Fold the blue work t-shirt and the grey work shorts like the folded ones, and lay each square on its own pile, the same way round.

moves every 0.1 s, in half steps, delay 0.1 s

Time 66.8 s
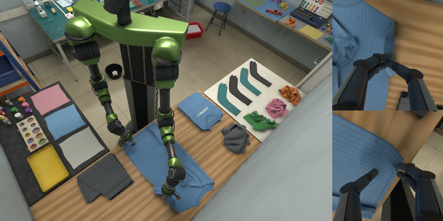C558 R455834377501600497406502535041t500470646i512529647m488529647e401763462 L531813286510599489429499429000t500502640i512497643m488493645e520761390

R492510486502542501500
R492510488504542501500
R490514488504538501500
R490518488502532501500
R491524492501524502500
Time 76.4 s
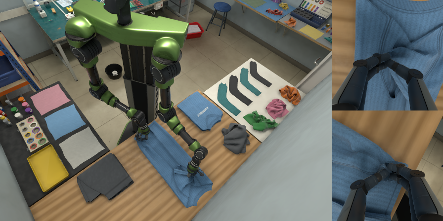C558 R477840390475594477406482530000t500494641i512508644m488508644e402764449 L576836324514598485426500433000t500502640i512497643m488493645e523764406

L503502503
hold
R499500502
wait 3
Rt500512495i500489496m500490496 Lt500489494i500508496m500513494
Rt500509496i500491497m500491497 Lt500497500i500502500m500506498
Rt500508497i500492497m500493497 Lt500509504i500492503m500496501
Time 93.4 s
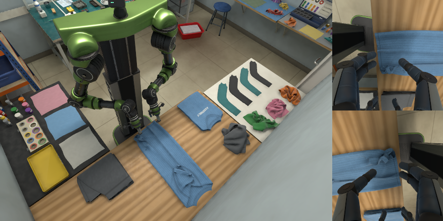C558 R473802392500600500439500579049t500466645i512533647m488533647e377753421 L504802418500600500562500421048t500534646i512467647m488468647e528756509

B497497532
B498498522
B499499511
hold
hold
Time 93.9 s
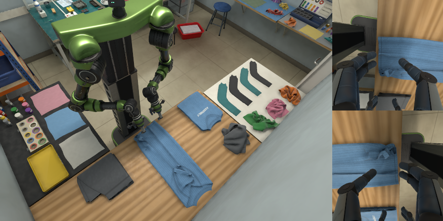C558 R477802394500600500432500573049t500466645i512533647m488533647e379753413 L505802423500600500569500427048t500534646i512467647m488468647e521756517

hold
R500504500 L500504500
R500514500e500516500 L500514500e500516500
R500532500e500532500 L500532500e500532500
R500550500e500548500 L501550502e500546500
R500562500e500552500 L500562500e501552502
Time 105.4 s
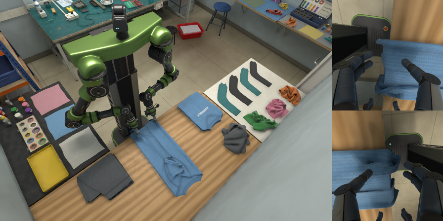C558 R464831404499600501433498575067t500458646i512542647m488542647e369775396 L496831433499600501566502425062t500540645i512460647m488460647e533782517

R559482435498502499500t500504500i500497500m500497500 L559480435499498498500t500501500
R559490431498504499500t500501500i500499500m500499500 L560490433499496496500t500501500i500501500
R561496429498506499500t500500499i500499500 L563496428497494497500
R564498426498506499500t500499500i500499500m500499500 L566498425497494497500t500499500
R567498423497506497500 L569498420498494499500m500501500
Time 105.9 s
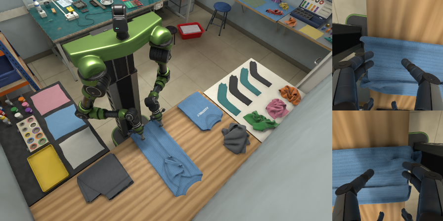C558 R476826390499600501435499576062t500460646i512540647m488540647e381783416 L509826419499600501567501426060t500540646i512462647m488462646e516787514

R570498418497506497500t500501500 L571498415498494499500
R571498415497506497500t500505500i500497500m500497500 L575498412497494497500t500496500i500503500m500503500
R573498413498506499500t500501500i500499500m500499500 L576498410497494497500t500499500i500501500m500501500
R574498410498506499500t500503500i500497500m500497500 L577498407497494497500t500496500i500503500m500503500
R578496409498506499500t500499500i500499500m500499500 L577496405498494499500t500500499i500501500m500501500
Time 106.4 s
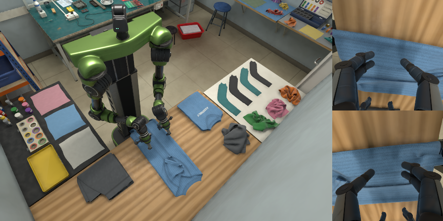C558 R491826372500600499438501579058t500462646i512538647m488538647e402791418 L524826401500600499571499429056t500537646i512463647m488463647e508792497

R577496407498506499500 L579496405497494497500t500501500
R578498409497506497500t500501500i500499500m500499500 L578496403497494497500t500501500
R576498410497506497500t500501500 L579498405497494497500
R576498410497506497500 L577498405498494499500
R575496412497506497500i500499500m500499500 L576498408498494499500t500499500i500501500
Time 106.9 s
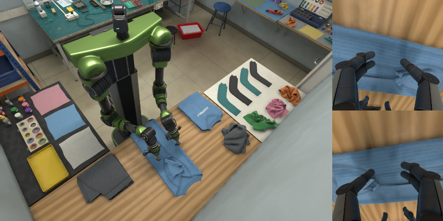C558 R507826352501600498442502581057t500463646i512537647m488536647e424793409 L541826379501600498574498432055t500537645i512464647m488464647e510793474

R573498415498506499500t500501500 L574498408497494497500
R572498417498506499500t500504499i500497499m500497499 L573496413497494497500t500496500i500503500m500503500
R571498420498506499500t500502500i500498500m500498500 L570496416497494497500t500499500i500501500m500501500
R565496423497506497500t500503500i500497500m500497500 L567496421497494497500t500496500i500503500m500503500
R563496428497506497500t500499500i500499500m500500501 L562498424498494499500t500499500i500501500m500501500
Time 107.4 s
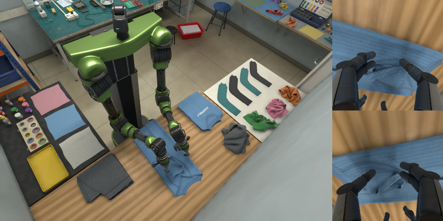C558 R523826333502600497446503584052t500465645i512535646m488534646e443790396 L557826359502600497577496436051t500535645i512466647m488466647e517789453

R560498433t500499500 L559498429t500501500
R559500435500502500500t500499500 L557500432500498500500t500501500
R556504440 L554504435
R554506443502500501500 L551506438501500502500
R549510446 L546508443501500502500
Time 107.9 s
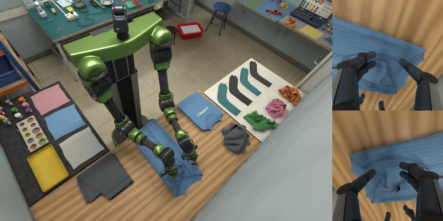C558 R536826317502600497448504585052t500465645i512533646m488534647e457784385 L569826343503600498578496438050t500534645i512467647m488467647e524781436

R544510450502500501500t500501500i500499500m500498499 L543510448501500502500
R537510456i500499500m500499499 L539510455
R535510461501500502500i500500501 L535510461501500502500t500499500i500501500
R530510468i500501500 L530508466m500501500
R527508471500500500500i500501500 L525508470
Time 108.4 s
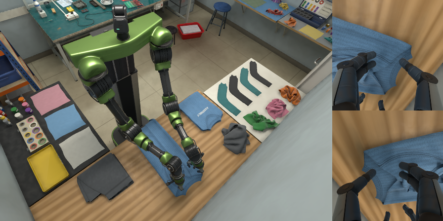C558 R546829307501600499448501585050t500466645i512533647m488533646e468775375 L579829332501600499578499438050t500534645i512467647m488467647e531771424

R523506477500500500500i500500499 L521508473502500499500
R519506480 L517506479
R515504485500500500500 L514504484500500500500
R511502488 L509502489
R506500492 L507500494
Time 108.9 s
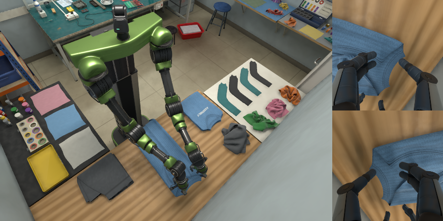C558 R551831301500600500448500585050t500466645i512533646m488533646e474769370 L583831326500600500578500438049t500534645i512468647m488467647e536762416

R503500495500500500500 L505498496500500500500
L502500499
hold
R501498502
hold
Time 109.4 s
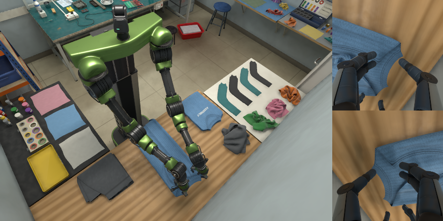C558 R552832300500600500448500585050t500466645i512533646m488533646e475767369 L585832324500600500578500438049t500534645i512468647m488467647e537760414

hold
hold
hold
R497496503 L499496504
L500496506
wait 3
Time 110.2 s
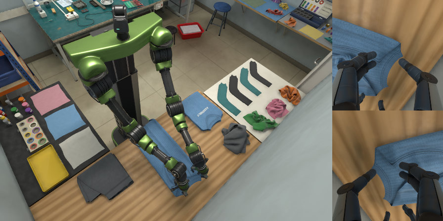C558 R552832300500600500448500585050t500466645i512533646m488533646e475767369 L585831325500600500578500438049t500534645i512468647m488467647e537760414

R499498502
R499506502e505502496 L497506503e503504495
R499522502e505518496 L497520503e503518495
R499536502e505534496 L497536503e503534495
R499540502e505538496 L499540502e503538495
R501530502e505530496 L501532502e503528495
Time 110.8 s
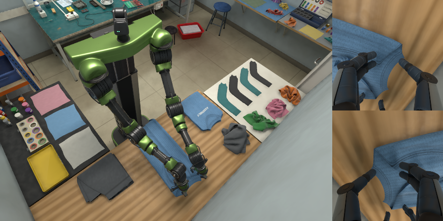C558 R552836300500600500448500585050t500466645i512533646m488533646e475770369 L584836325500600500578500438049t500534645i512468647m488467647e537763414

hold
hold
hold
hold
hold
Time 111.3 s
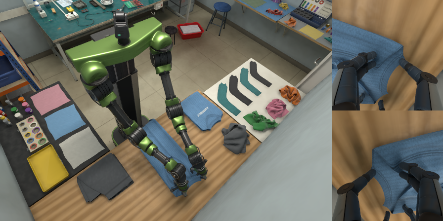C558 R552839300500600500448500585050t500466645i512533646m488533646e475774369 L585839325500600500578500438049t500534645i512468647m488467647e537768414

L499498502
R498504501t500499500 L498502501501500502500
R501512502502500501500 L498510499501500504500
R502520501505500503500i500501500m500501500 L497518497504500505500
R504524501507500504500 L497524497504500505500
R502522501 L497522497504500505500
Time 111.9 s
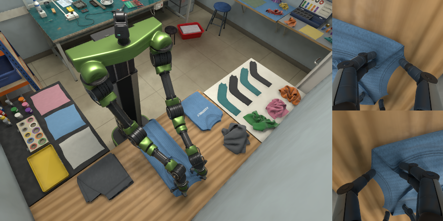C558 R553841300499600501448499585051t500465645i512533646m488533646e476773368 L584841324498600501578502438049t500534645i512468647m488467647e538765412

R501512502
L497502503
Ri500500501
Ri500501501m500501501 Lm500501500
R499502502
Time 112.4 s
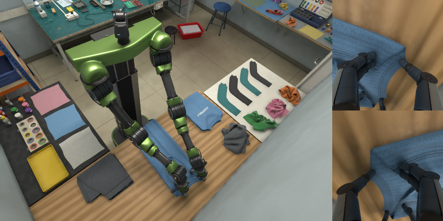C558 R553843300498600503448496585052t500465645i512534646m488534646e478770366 L584843323496600503578504438048t500533645i512468647m488467647e540758408

Rt500499501
Rt500502500i500498500m500499500 Lt500498500i500502500m500502500
R497504505t500507499i500495499m500495499 L494502508t500493499i500506499m500505499
R496504507t500514497i500489498m500489498 Lt500486497i500511498m500511498
R495504510t500520495i500484497m500484497 L492504509t500479494i500517496m500517496
R494502508t500520494i500482496m500483496 L494502508t500480493i500518496m500518496
R496502507500500500500t500512497i500487498m500487498 L494502508t500488497m500512498
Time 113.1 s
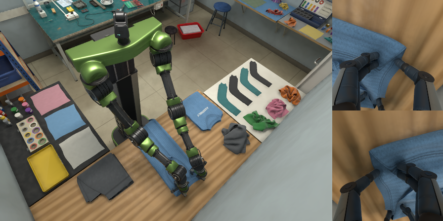C558 R553844300498600504448496585030t500478643i512526645m488525645e478770366 L584843323496600503578505438026t500520643i512477645m488476645e539760409

R496500507t500503501i500494500m500494500 L494500508t500497501i500505500m500506500
R494500508t500497503i500499502m500499502 L494500508t500503503i500501501m500501501
R494500508 L494500508t500504503i500499502
R494500508t500494503i500504502m500504502 L494500508t500506503i500496502m500496502
R494502508t500493503i500506502m500506502 L492500509t500508503i500494502m500494502
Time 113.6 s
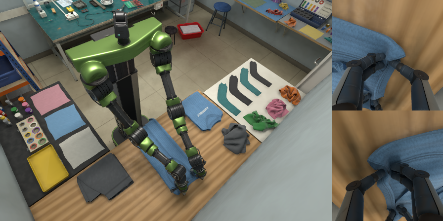C558 R552844302498600504448496585011t500486642i512514644m488514644e477772367 L583844324496600503578505438008t500512642i512487644m488487644e538763410

R494502508t500493502i500507502m500507502 Lt500508503i500493503m500494503
R494502508t500497502i500504502m500504502 L492502509t500502502i500497502m500497502
R494504508t500498501m500503501 Lt500497499i500502500m500501500
R494504508t500505499i500498500m500498500 L492504509t500491497i500506498m500506498
R495504510t500512496i500492498m500491498 L492504509t500486495i500510497m500510497
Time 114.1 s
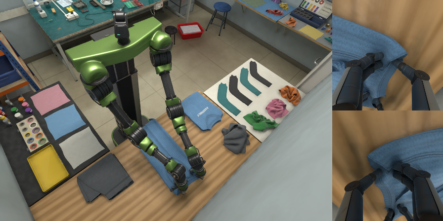C558 R552843302498600503448496585021t500480645i512518646m488518646e476773368 L582843325496600502578504438016t500517645i512484646m488483646e537765412

R495504510t500519492i500487495m500486495 L492502509t500483492i500514495m500513495
R494502508t500519491i500485494m500484494 L494500508t500486494i500512496m500512496
R494502508t500515493i500487495m500487495 Lt500488494i500512496m500511496
Ri500488496 L496500507
R494502508 L494500508t500486493i500513495m500511496
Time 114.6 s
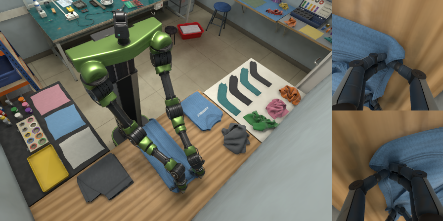C558 R551844304498600504448496585000t500493640i512510643m488508643e475775369 L581844326496600503578505438000t500507641i512490644m488491643e536767413

R494502508t500513494i500488496m500489496
R494502508 L493502506
R494502508t500514493 L493502506t500485493i500513495m500511496
R494502508i500488495m500489495 L493502506
Rt500515493 Li500514494
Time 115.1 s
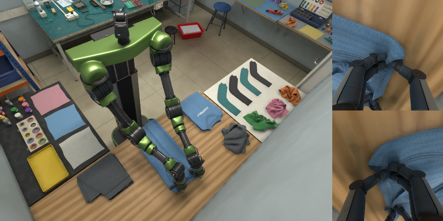C558 R550844305498600504448496585000t500493641i512509644m488508644e474776370 L580844327496600503578505438000t500508641i512491644m488492644e536768414

L495502505t500484492m500511495
Rm500488495
hold
Ri500487495
hold
Rt500515492
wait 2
R495500505 L495498505
R493496506 L494494508
